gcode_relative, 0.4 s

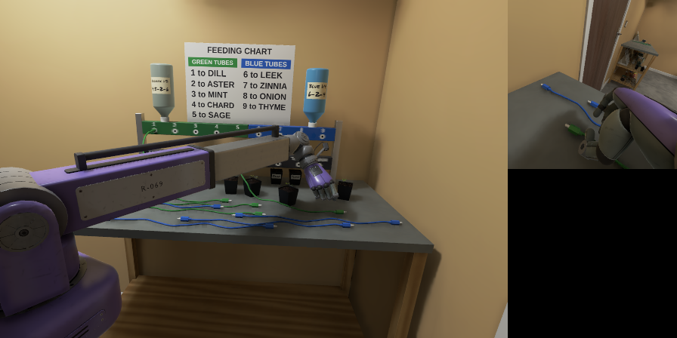R 741 -393 55, 24 -37 -90, -84 -54 0, 9, tips 17 28 104, 18 68 105, 6 36 86, -8 31 78, -18 32 70. Base. Camera -139 -496 402, 87 40 -28, 42 -91 3

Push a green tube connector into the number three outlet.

G91 G1 X1.1 Y-1.7 Z-4.1 A0.0 B0.0 C-0.2 S8.5
